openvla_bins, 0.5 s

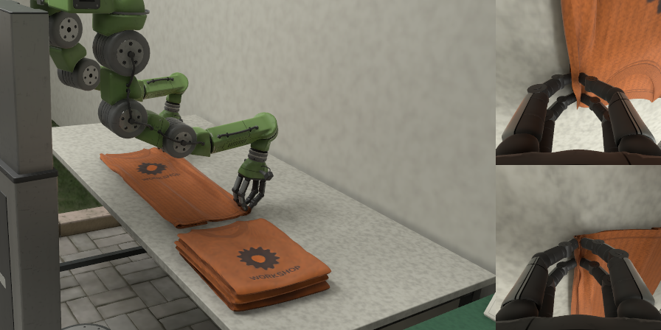R -8 124 1865, -23 95 23, -80 -6 -60, 0, tips 18 -6 147, 18 10 147, -18 8 147, -18 -9 147. L -330 -70 2324, -23 94 23, -80 -5 -59, 0, tips 19 5 147, 18 -11 147, -18 -8 147, -18 9 147. Base. Camera 775, 8 -94 -34

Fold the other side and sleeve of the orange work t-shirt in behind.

131 130 131 127 127 130 0 128 128 128 128 128 128 128 128 128 128 128 128 130 130 131 127 127 131 0 128 128 128 128 128 128 128 128 128 128 128 128 128 128 128
